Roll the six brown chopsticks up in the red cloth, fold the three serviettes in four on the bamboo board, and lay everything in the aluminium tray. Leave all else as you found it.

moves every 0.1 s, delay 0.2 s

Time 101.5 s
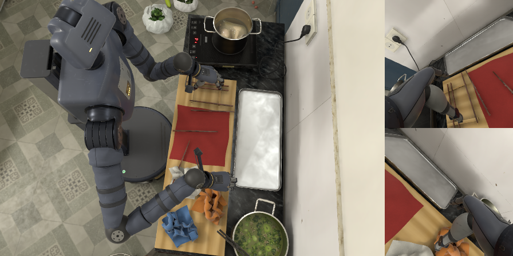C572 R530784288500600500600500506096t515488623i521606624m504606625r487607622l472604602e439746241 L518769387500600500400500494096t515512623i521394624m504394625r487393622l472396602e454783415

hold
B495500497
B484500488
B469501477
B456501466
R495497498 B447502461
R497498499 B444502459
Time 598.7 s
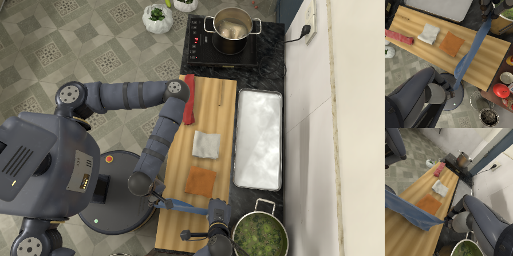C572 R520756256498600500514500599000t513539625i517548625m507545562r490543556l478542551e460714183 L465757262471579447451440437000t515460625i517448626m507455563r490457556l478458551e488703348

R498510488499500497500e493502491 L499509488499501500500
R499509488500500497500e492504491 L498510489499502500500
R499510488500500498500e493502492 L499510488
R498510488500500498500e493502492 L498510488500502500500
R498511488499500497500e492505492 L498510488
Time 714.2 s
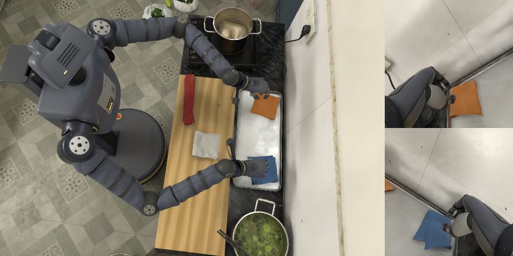C572 R574784304535593515594465498007t515531625i516562626m506544575r490540566l479539559e462760263 L582784382535594497406535504007t515469624i515438626m506456574r490460566l479461560e488743446

hold
hold
R500500500
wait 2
R500503501499497501500t500493500i499507500
R500506502498493502500t500485500i499516500
R500509503497490503500t500485500i499516500
R500511504496487503500
R500512505496486504500i500504500
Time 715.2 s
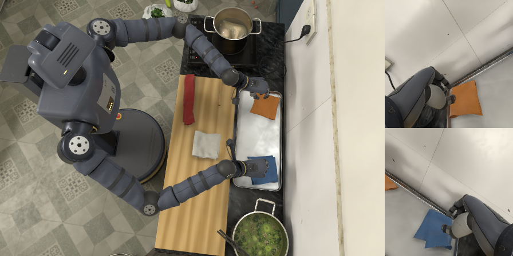C572 R574786304533593515594466501012t515528625i515566626m506544575r490540566l479539559e463759263 L582784382535594497406535504007t515469624i515438626m506456574r490460566l479461560e488743446

R500512505496486504500
R500513504495486504500
R500513504495486504500
R500512505495486504500
R499512505495486503500
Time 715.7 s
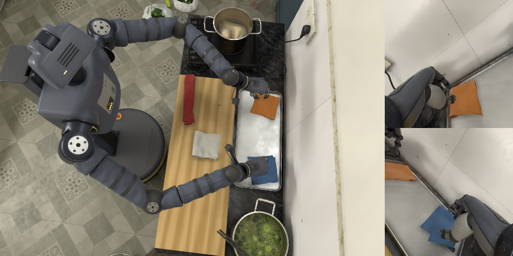C572 R574793307522597514592475529032t515515625i515579626m506544575r490540566l479539559e466755265 L582784382535594497406535504007t515469624i515438626m506456574r490460566l479461560e488743446

R499512504495486503500
R500513504495486504500
R500513505496486504500
R500512505496486504500
R499510504496489503500
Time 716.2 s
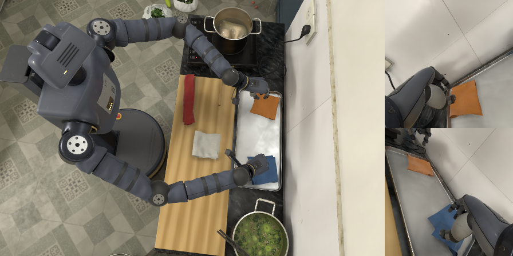C572 R573800309512599510583485554032t515515625i515579626m506544575r490540566l479539559e472753272 L582784382535594497406535504007t515469624i515438626m506456574r490460566l479461560e488743446

R499507503497492502500
R500503501
R500501500499498500500
R500500500
R500500500500500500500
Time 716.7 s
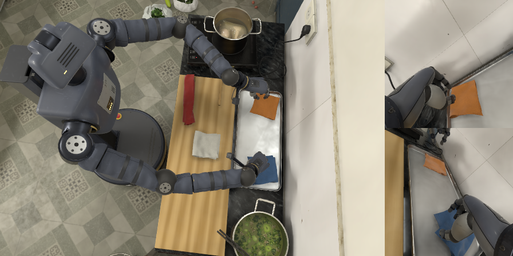C572 R573804311506600506573492568032t515515625i515579626m506544575r490540566l479539559e477751281 L582784382535594497406535504007t515469624i515438626m506456574r490460566l479461560e488743446

hold
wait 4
R499504500499500501500
R499508500
R500509500499501501500
R500509499499501501500
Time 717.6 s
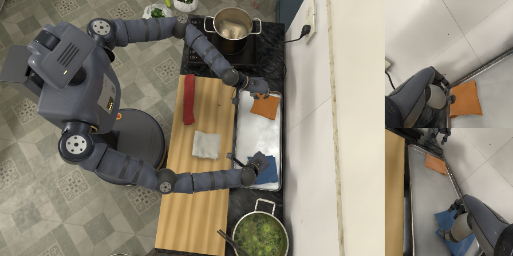C572 R573805311505600505572493569032t515515625i515579626m506544575r490540566l479539559e477750282 L582784382535594497406535504007t515469624i515438626m506456574r490460566l479461560e488743446

R500507500499500501500
R500504500
R500502500
R500503500
L500500500
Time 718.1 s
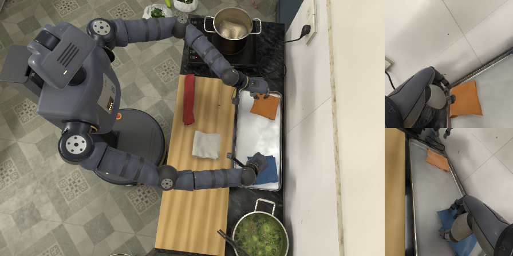C572 R573809310503600503573495569032t515515625i515579626m506544575r490540566l479539559e478750285 L582784382535594497406535504007t515469624i515438626m506456574r490460566l479461560e488743446

Rt500499500
Rt501499500
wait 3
Rt501499500
hold
hold
R499502501501505499500t500503500i500496500
R498502502501510499500m500500499e490509480
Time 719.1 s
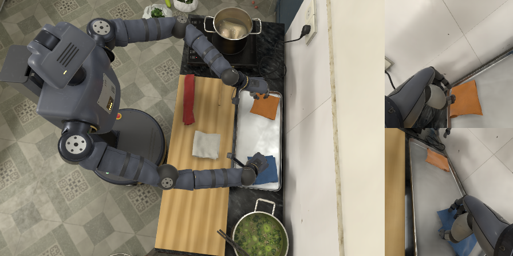C572 R573809310503600503573495569032t515514624i515579626m506544575r490540566l479539559e478750286 L582784382535594497406535504007t515469624i515438626m506456574r490460566l479461560e488743446

R498502503501512499500t501509499i501492499m500500497r500500497l500500498
R498502504501512499500t501510499i501491499
R498502505501513499500t501509499i501492499m500500497r500500497l501500497
R499501504501512500500t500497501i500504501m500500502r500500502l500500502
R499501502500508500500t500493501m500500502r500500502l500500502
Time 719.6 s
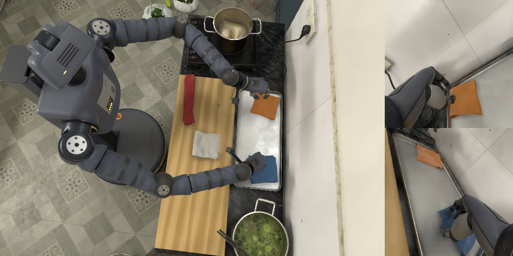C572 R572809312505600503583494556021t515521624i515571625m506544572r490540564l479539558e474753279 L582784382535594497406535504007t515469624i515438626m506456574r490460566l479461560e488743446

Rt500491501i499506500
Rt500493501m500500501r500500501l500500501
Rt501494501
hold
hold
L500500499
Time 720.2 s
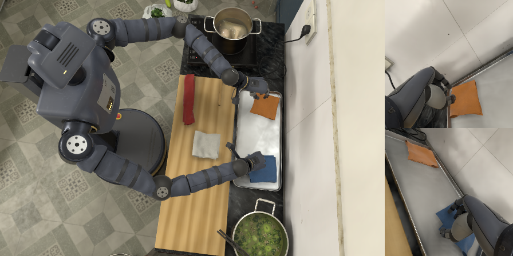C572 R572809313506600503589493546027t515517625i515575625m507544574r490540566l478539559e473754276 L582784382535594497406535504007t515469624i515438626m506456574r490460566l479461560e488743446

Rt500498500
Rt500499500
hold
R500502500501499500500
R499502500501494499500t500499500
R497502501500490499500t500501500
R497502502500488500500
R498502503499488502500
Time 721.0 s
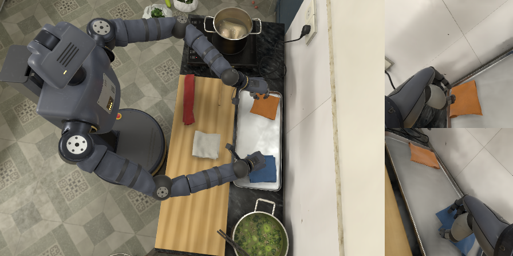C572 R572809313506600504586493550028t515517624i515575625m507544574r490540566l478539560e473754276 L582784382535594497406535504007t515469624i515438626m506456574r490460566l479461560e488743446

R500503502497493504500
R501503501496497505500
L500500501
R500502500
hold
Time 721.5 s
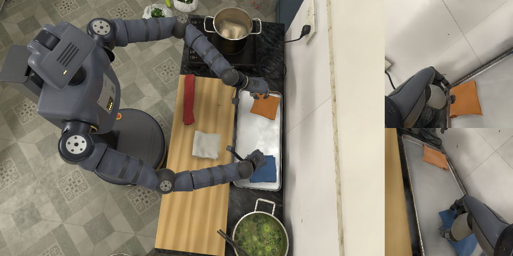C572 R571810314500600500579500561027t515518624i515575625m507544574r490540566l478539560e476752282 L582784382535594497406535504007t515469624i515438626m506456574r490460566l479461560e488743446

hold
Ri500500501
R500502500500501500500t500504500i500497501
R500502501500504500500t500505500i500496500
R500502501500507500500
R499502502500509500500t500508498i501491498m500500497r500501498l501500498
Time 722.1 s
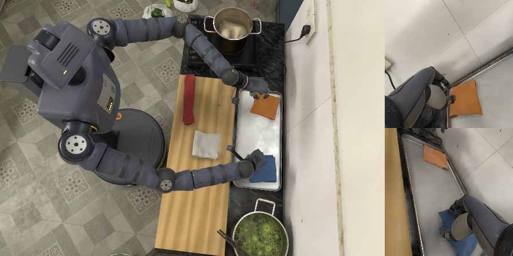C572 R571810314500600500579500561026t515518625i515574626m507544574r490540566l478539560e477751283 L582784382535594497406535504007t515469624i515438626m506456574r490460566l479461560e488743446

R500502503500510500500t501509498i501491498r500500497
R500502503500510500500m500500497l501501497
R500501502500509500500i500496500m500500497r500500497
R500500502500506500500i500499500m500500497r500500497l501500498
Rt500499501i500501501m500500497r500500497l500500498
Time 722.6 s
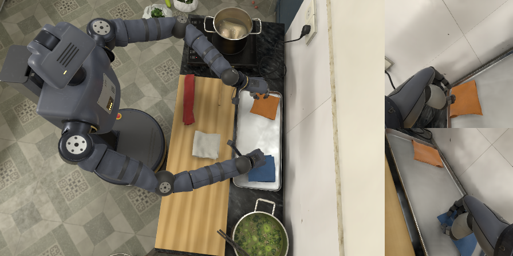C572 R571810315500600500588500548010t516529623i516565624m507544571r490540564l479539557e475753280 L582784382535594497406535504007t515469624i515438626m506456574r490460566l479461560e488743446

Rm500500497r500501498l500500498
Rt500498501m500500499
Rm500500502r500501501l500500501
hold
Ri499502501m500500503r500500502l500500502
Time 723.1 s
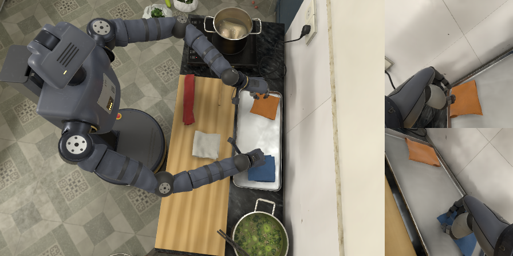C572 R571810316500600500590500543010t516529623i516564624m507544567r490541560l479540554e475753280 L582784382535594497406535504007t515469624i515438626m506456574r490460566l479461560e488743446

Rt499498501m500500503r500500502l501500502
Rr500500502
Rt500499500i500501500r500500502l501499502
Rt500501500m499500501
R500502500500503500500m499500501
R500502501500509500500
R499502501500514500500i499500500m500500501e499499496
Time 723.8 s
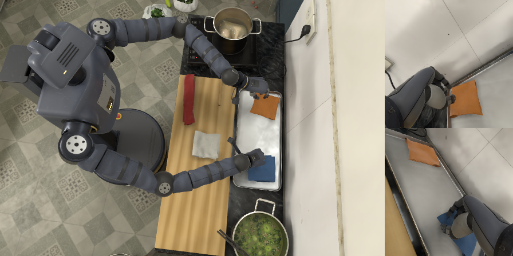C572 R571810316500600500590500543012t515528624i515565625m507544571r490541564l479539558e475753279 L582784382535594497406535504007t515469624i515438626m506456574r490460566l479461560e488743446

R499502502500516500500
R499502503500516500500r500500501
R499502503500517501500
R500502502500514500500t501499500
R500502501500508500500
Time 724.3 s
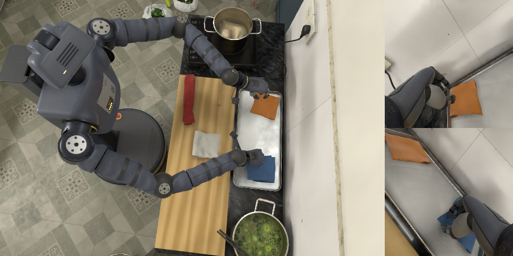C572 R571810316501600500597499523010t514529624i515565625m506543572r490541564l479539558e475752278 L582784382535594497406535504007t515469624i515438626m506456574r490460566l479461560e488743446

Rm500500501
hold
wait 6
R499499501
R499496501t500498500i500501500l500500501
R500494500t500497500i500503500m500500501r500500501
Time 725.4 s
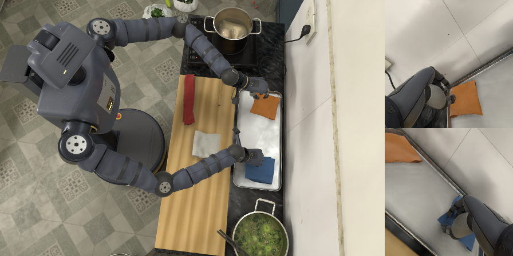C572 R571810317500600500600500507011t515528624i515565625m506543573r490541565l479539558e475753279 L582784382535594497406535504007t515469624i515438626m506456574r490460566l479461560e488743446

R500491500t500496500i500504500 L500500500
R497488501
R494484501500501500500
R489479502500503501500e498491487
R484474505500504501500
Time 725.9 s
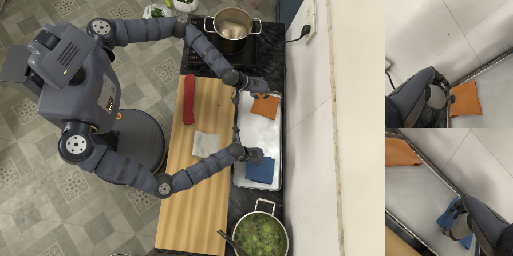C572 R570805317500600500600500507017t515524624i515569625m506543574r490541566l479539559e475752278 L582784382535594497406535504007t515469624i515438626m506456574r490460566l479461560e488743446

R480474507500504502500
R478477508500504502500
R481482506500503502500
R486487505500502502500
R493493503
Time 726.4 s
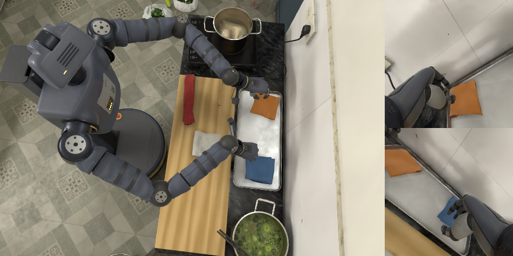C572 R560793320499600500600501500017t515524624i515570625m506543574r490541566l479539559e473748271 L582784382535594497406535504007t515469624i515438626m506456574r490460566l479461560e488743446

hold
R500500500
hold
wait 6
R499495500e501494500 L500495500e500495500
R499487500e501486500 L500487500e500487500
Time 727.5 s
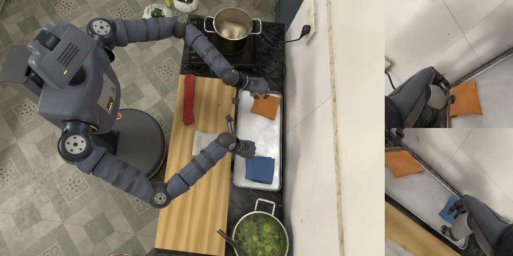C572 R558790321497600500600503499017t515524624i515570625m506543574r490541566l479539559e473747269 L582784382535594497406535504007t515469624i515438626m506456574r490460566l479461560e488743446

R500479500e501479500 L499479500e500480500
R499476500e501477500 L499475500e500478500
R499475500e501477500 L500475500e500477500
R500478500e500479501 L500478500e500478500
R501484500e500481501 L500484500e500480499
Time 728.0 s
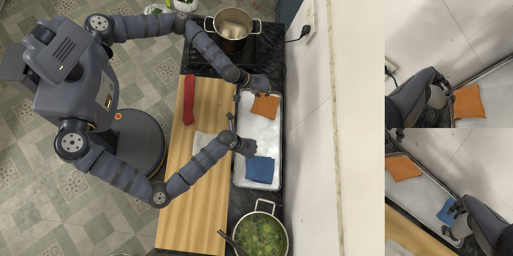C572 R558783321497600500600503499017t515524624i515570625m506543574r490541566l479539559e473739269 L582778382535594497406535504007t515469624i515438626m506456574r490460566l479461560e488735446

R500493500 L500492500
hold
hold
hold
hold
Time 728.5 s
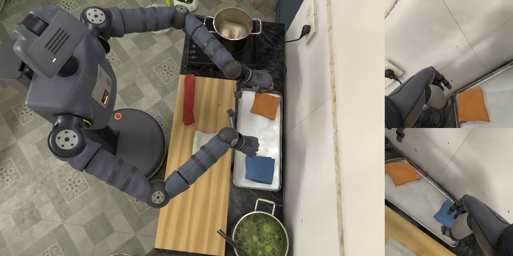C572 R558775321497600500600503499017t515524624i515570625m506543574r490541566l479539559e473732269 L582770382535594497406535504007t515469624i515438626m506456574r490460566l479461560e488728446

R495501501500500501500 L492501503500501501500t500503500i500497499
R489503502 L485504506499501503500t500512500i500488499
R483506504501499501500 L478506510497501505500t500520500i500480500
R480507505501499502500 L472507511496501506500t500518500i499481500
R478509506501500503500 L468508512497501506500i500489500
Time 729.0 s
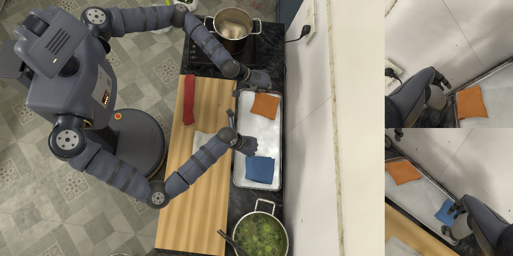C572 R556776322496600500600504499017t515524624i515570625m506543574r490541566l479539559e472732268 L579770384533594496406533505012t515472624i515434625m506456574r490460566l479461560e487728449

R478509506501499503500 L468508512497501506500
R478509506501499502500 L469509513496501507500e485500524
R477509506501499502500 L469509513496501507500e485497524
R477509505501499503500 L469509512496501507500
R478509505 L469509512497501507500
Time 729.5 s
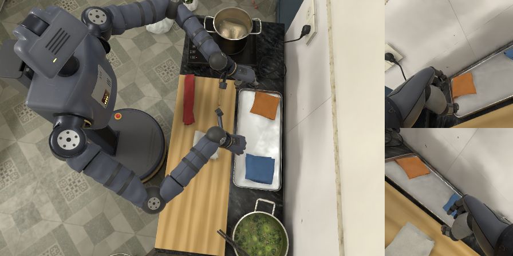C572 R544781325492600502600508500017t515524624i515570625m506543574r490541566l479539559e468736264 L562775390522597489403523505039t515490624i515416625m506456574r490460566l479461560e480730462

R478508506501500502500 L469508513497501506500
R478509506501500503500 L469508513496501506500
R478509506501499503500e494503494 L468509512496501507500
R478508506501499502500 L469509512496501507500
R478509505501499502500 L469509513497501507500
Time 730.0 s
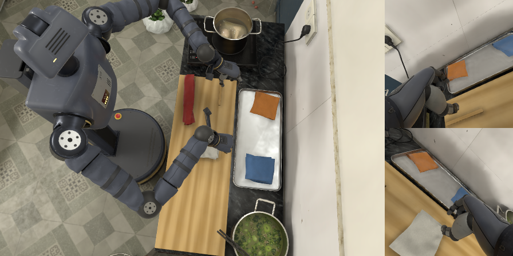C572 R532786328488599504599512501017t515524624i515570625m506543574r490541566l479539559e464740261 L545780396511598482401512505039t515490624i515416625m506456574r490460566l479461560e470729474

R478510505501499503500 L469508513497501506500e480494518
R479510505 L469508512496502506500e479493518
R480511504501500502500 L469509512496502507500e479493517
R481513504 L469510512496501507500e479493516
R481515503501499501500 L469509512496501506500
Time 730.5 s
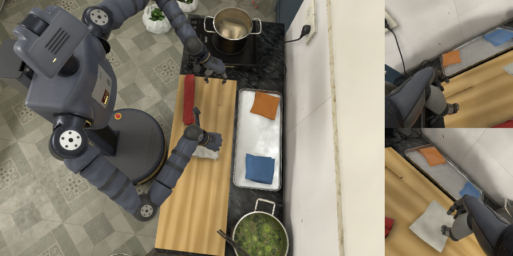C572 R520791331484599505599516503017t515524624i515570625m506543574r490541566l479539559e460742258 L527784403499597476400501507039t515490624i515416625m506456574r490460566l479461560e459727484

R482517502 L469508513497501506500
R483517502 L469508512497501507500
R487514502 L475507510497501505500
R491511501 L483506507498501504500
R496506500 L491503504
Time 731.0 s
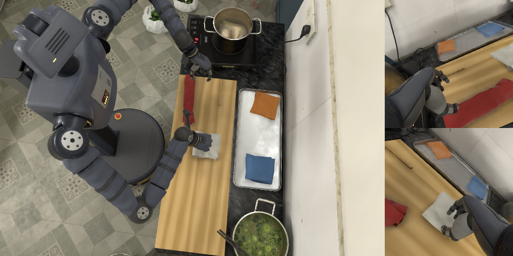C572 R510799333483598506598517504017t515524624i515570625m506543574r490541566l479539559e455747256 L510789409487594469401490509039t515490624i515416625m506456574r490460566l479461560e447723492

L497501501
hold
hold
hold
hold
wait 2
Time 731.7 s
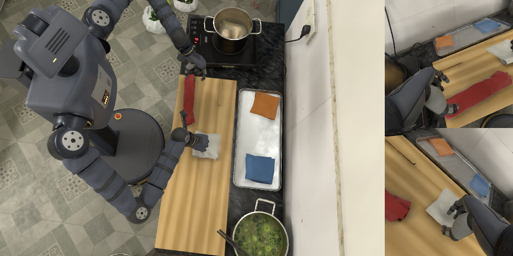C572 R507802333483598506598517504017t515524624i515570625m506543574r490541566l479539559e454748256 L505790411484593468401486510039t515490624i515416625m506456574r490460566l479461560e444722494

hold
R499504500
R499508499
R499510499
R500509498
R500507499
R500504500
R500503500
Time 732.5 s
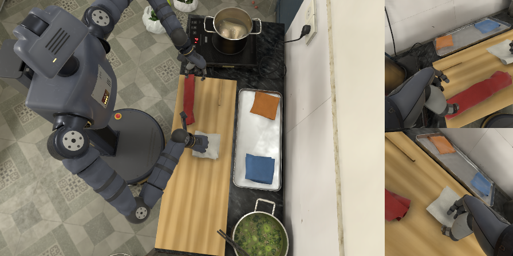C572 R507806332483598506598517504017t515524624i515570625m506543574r490541566l479539559e453750256 L505790411484593468401486510039t515490624i515416625m506456574r490460566l479461560e444722494

R499503500
R497502500
R495501500i500500501
R491501501
R488501501
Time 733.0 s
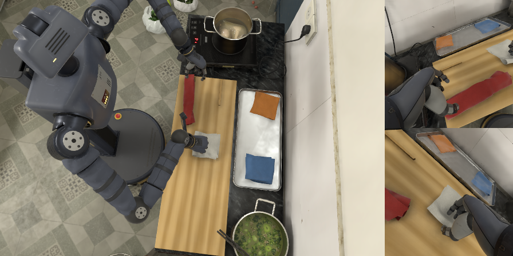C572 R507807332483598507598517504017t515524624i515569625m506543574r490541566l479539559e452751256 L505790411484593468401486510039t515490624i515416625m506456574r490460566l479461560e444722494

R487501501e498498497
R488501501i500499500
R490502501
R492502501
hold
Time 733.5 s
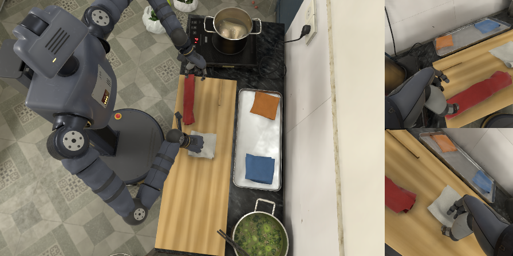C572 R502807333483598506599517504017t515524624i515570626m506543574r490541566l479539559e451750255 L505790411484593468401486510039t515490624i515416625m506456574r490460566l479461560e444722494

hold
hold
Ri500499499
hold
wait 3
R497500500i499500501
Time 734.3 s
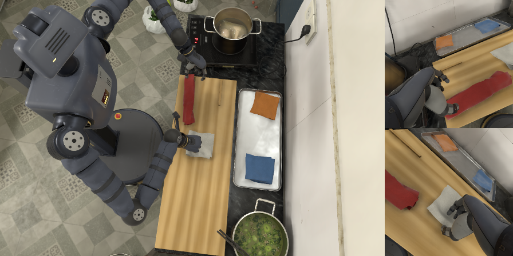C572 R500807333483598506598517504017t515524624i515569625m506543574r490541566l479539559e450751255 L505790411484593468401486510039t515490624i515416625m506456574r490460566l479461560e444722494

R494500500
R491501501
R488501501
R487501501
R487501501
R487501502
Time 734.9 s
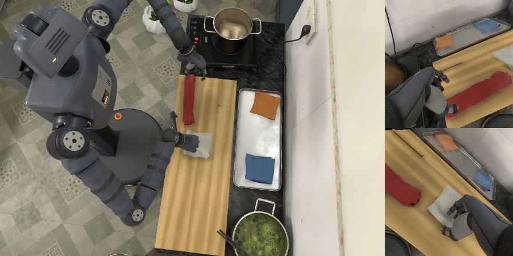C572 R496807333483598507599517504017t515524624i514569626m506543574r490541566l479539559e449751254 L505790411484593468401486510039t515490624i515416625m506456574r490460566l479461560e444722494

R487501502
R487501501i501499500
R487501501
R488501501
R487501502
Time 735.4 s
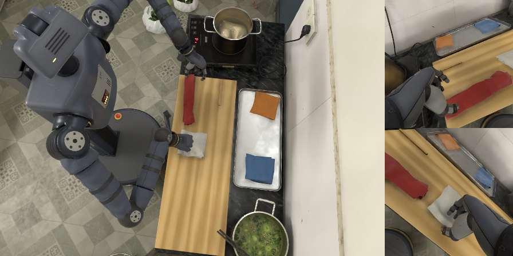C572 R490807334483598507599517504017t515524624i515569626m506543574r490541566l479539559e446753253 L505790411484593468401486510039t515490624i515416625m506456574r490460566l479461560e444722494

R487501501i500500499
R487501501
R488501501
R488501502
R488500502i499500500e499500499
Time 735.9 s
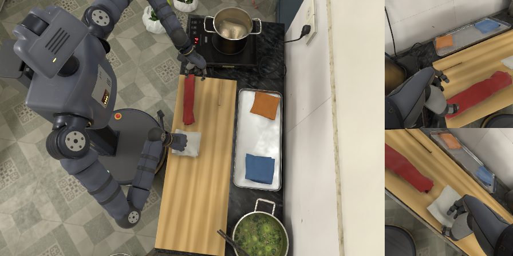C572 R483807335483598506598517504017t515524624i516569625m506543574r490541566l479539559e444754252 L505790411484593468401486510039t515490624i515416625m506456574r490460566l479461560e444722494

R487500501
R487500501i499500501
R488501501
R490501501
R493501501i500499500
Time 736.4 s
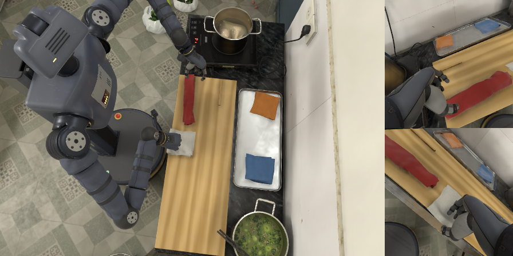C572 R476807335483598506598517504017t515524624i515569625m506543574r490541566l479539559e442755252 L505790411484593468401486510039t515490624i515416625m506456574r490460566l479461560e444722494

R496501500
hold
hold
Ri501499500
hold
hold
